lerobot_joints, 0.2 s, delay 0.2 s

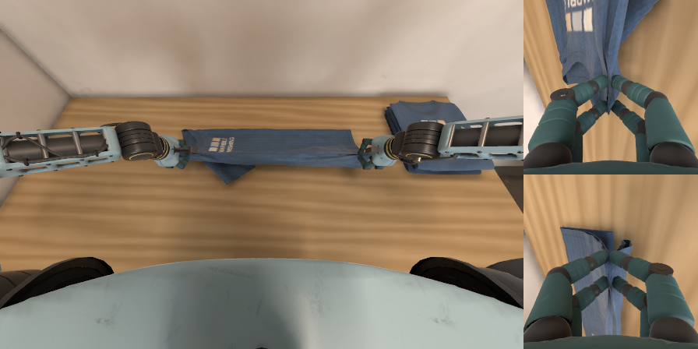R joints -46 121 9 119 -126 31 75, 467 -341 105, 44 0 -90, -90 0 -44, 0, tips 18 -10 128, 19 6 128, -19 8 128, -19 -8 129. L joints 97 67 -125 123 49 -54 72, 465 263 105, 43 0 -90, -90 0 -43, 0, tips 19 7 131, 19 -9 132, -19 -10 132, -19 7 132. Torso joints 751. Base. Head 0 62. Camera 118 0 632, 47 0 -88, 0 -100 0
{"right_j1.pos": -46.0, "right_j2.pos": 121.4, "right_j3.pos": 9.1, "right_j4.pos": 119.1, "right_j5.pos": -126.1, "right_j6.pos": 30.7, "right_j7.pos": 74.7, "right_grip.pos": 0, "right_thumb_x.pos": 18.4, "right_thumb_y.pos": -10.1, "right_thumb_z.pos": 128.4, "right_index_x.pos": 18.6, "right_index_y.pos": 6.2, "right_index_z.pos": 127.8, "right_middle_x.pos": -18.6, "right_middle_y.pos": 7.9, "right_middle_z.pos": 128.2, "right_ring_x.pos": -18.6, "right_ring_y.pos": -8.2, "right_ring_z.pos": 128.6, "left_j1.pos": 97.2, "left_j2.pos": 67.0, "left_j3.pos": -124.9, "left_j4.pos": 122.8, "left_j5.pos": 49.1, "left_j6.pos": -53.8, "left_j7.pos": 71.9, "left_grip.pos": 0, "left_thumb_x.pos": 19.1, "left_thumb_y.pos": 6.8, "left_thumb_z.pos": 130.7, "left_index_x.pos": 18.6, "left_index_y.pos": -9.3, "left_index_z.pos": 131.7, "left_middle_x.pos": -18.6, "left_middle_y.pos": -10.3, "left_middle_z.pos": 132.0, "left_ring_x.pos": -18.6, "left_ring_y.pos": 6.6, "left_ring_z.pos": 132.2, "t1.pos": 750.8, "forward.pos": 0.0, "left.pos": 0.0, "turn_left.pos": 0.0, "pan.pos": 0.0, "tilt.pos": 62.0}

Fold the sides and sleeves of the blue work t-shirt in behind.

{"right_j1.pos": -49.6, "right_j2.pos": 116.6, "right_j3.pos": 8.9, "right_j4.pos": 121.6, "right_j5.pos": -135.8, "right_j6.pos": 32.7, "right_j7.pos": 79.2, "right_grip.pos": 0, "right_thumb_x.pos": 18.5, "right_thumb_y.pos": 14.5, "right_thumb_z.pos": 113.0, "right_index_x.pos": 18.6, "right_index_y.pos": -29.1, "right_index_z.pos": 99.2, "right_middle_x.pos": -18.6, "right_middle_y.pos": -28.1, "right_middle_z.pos": 99.2, "right_ring_x.pos": -18.6, "right_ring_y.pos": 28.8, "right_ring_z.pos": 98.5, "left_j1.pos": 90.4, "left_j2.pos": 69.1, "left_j3.pos": -123.5, "left_j4.pos": 125.2, "left_j5.pos": 41.9, "left_j6.pos": -53.8, "left_j7.pos": 75.5, "left_grip.pos": 0, "left_thumb_x.pos": 18.9, "left_thumb_y.pos": -24.8, "left_thumb_z.pos": 108.3, "left_index_x.pos": 18.6, "left_index_y.pos": 35.4, "left_index_z.pos": 92.7, "left_middle_x.pos": -18.6, "left_middle_y.pos": 35.3, "left_middle_z.pos": 93.1, "left_ring_x.pos": -18.6, "left_ring_y.pos": -36.7, "left_ring_z.pos": 91.9, "t1.pos": 753.3, "forward.pos": -0.1, "left.pos": -0.1, "turn_left.pos": 0.0, "pan.pos": -0.1, "tilt.pos": 61.9}
